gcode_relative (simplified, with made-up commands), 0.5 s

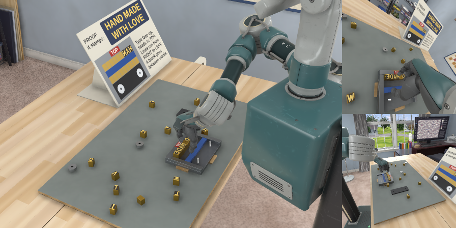R 394 -13 75, 4 -2 -100, 98 -22 4, 24, tips 15 19 124, 16 74 126, 6 43 74, -10 40 66, -22 39 59. Camera -283 707 885, 59 -57 -58, -70 -72 0

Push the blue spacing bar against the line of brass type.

G91 G1 X-16.3 Y-31.9 Z-5.4 A1.2 B1.0 C-37.3 S24.7
